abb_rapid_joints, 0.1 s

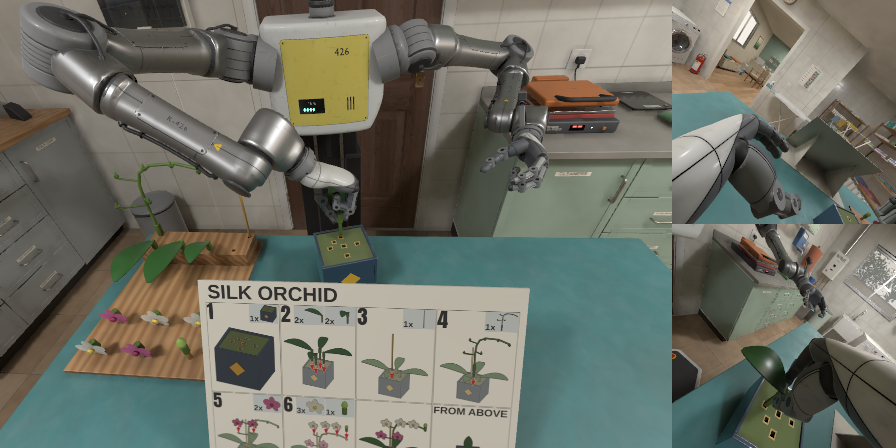R joints 97 53 -108 112 -49 27 127, 464 -7 157, 1 3 -100, -13 99 3, 0, tips 17 41 134, 17 63 135, 7 48 68, -11 46 61. L joints -44 71 13 141 55 -1 86, 423 353 200, 34 -90 -26, -93 -36 0, 61, tips 12 -12 134, 25 -90 135, 6 -89 135, -11 -44 71. Torso joints 773. Base. Camera 1025 -40 593, -78 4 -63, 8 100 -5
T_ROB_R: MoveAbsJ [97.4,53.5,-108.0,111.5,-49.1,26.6,127.4], vmax, fine, tool0;
T_ROB_R: g_MoveTo 0.0;
T_ROB_R: Set_thumb [16.9,40.8,134.0];
T_ROB_R: Set_index [17.5,62.9,135.3];
T_ROB_R: Set_middle [7.0,48.3,68.0];
T_ROB_R: Set_ring [-11.0,46.2,60.6];
T_ROB_L: MoveAbsJ [-44.2,71.0,12.6,140.6,55.0,-1.2,86.1], vmax, fine, tool0;
T_ROB_L: g_MoveTo 61.2;
T_ROB_L: Set_thumb [12.3,-12.1,133.8];
T_ROB_L: Set_index [25.3,-89.8,135.1];
T_ROB_L: Set_middle [6.4,-89.2,134.8];
T_ROB_L: Set_ring [-10.6,-43.6,71.0];
Set_torso [773.1];
Set_base [0.0,0.0,0.0];

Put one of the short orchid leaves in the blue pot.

T_ROB_R: MoveAbsJ [96.9,53.3,-108.2,111.4,-49.4,26.2,127.2], vmax, fine, tool0;
T_ROB_R: g_MoveTo 0.5;
T_ROB_R: Set_thumb [22.9,62.5,125.4];
T_ROB_R: Set_index [21.3,39.9,125.3];
T_ROB_R: Set_middle [6.9,48.3,68.1];
T_ROB_R: Set_ring [-10.9,46.3,60.5];
T_ROB_L: g_MoveTo 61.3;
T_ROB_L: Set_thumb [12.6,-11.8,133.8];
T_ROB_L: Set_index [25.3,-89.9,135.1];
T_ROB_L: Set_middle [6.4,-89.4,134.8];
T_ROB_L: Set_ring [-10.6,-43.6,71.1];
